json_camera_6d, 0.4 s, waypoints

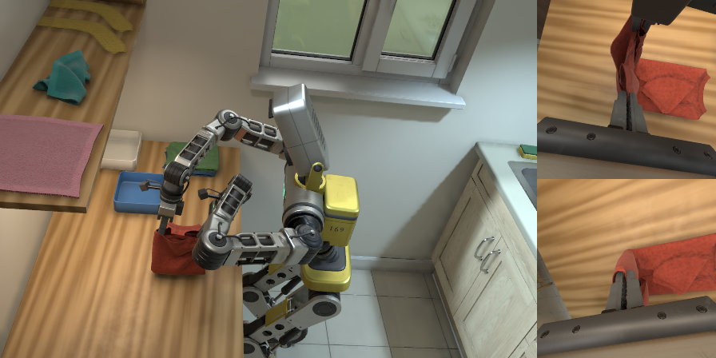R -332 160 1691, -29 84 46, -4 -49 87, 4. L -211 172 1705, -60 72 35, -4 -47 88, 4. Base. Camera 2226, 14 -75 -64
{"right": {"position": [-0.332, 0.160, 1.691], "rotation": [-0.957, -0.233, -0.175, -0.040, -0.489, 0.871], "gripper": 0.004}, "left": {"position": [-0.211, 0.172, 1.705], "rotation": [-0.798, -0.515, -0.315, -0.043, -0.472, 0.881], "gripper": 0.004}, "base": [0.000, 0.000, 0.000]}

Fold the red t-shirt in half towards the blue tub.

{"right": {"position": [-0.327, 0.174, 1.676], "rotation": [-0.957, -0.209, -0.202, -0.077, -0.487, 0.870], "gripper": 0.000}, "left": {"position": [-0.207, 0.182, 1.693], "rotation": [-0.801, -0.489, -0.345, -0.085, -0.477, 0.875], "gripper": 0.000}, "base": [0.000, 0.000, -0.034]}
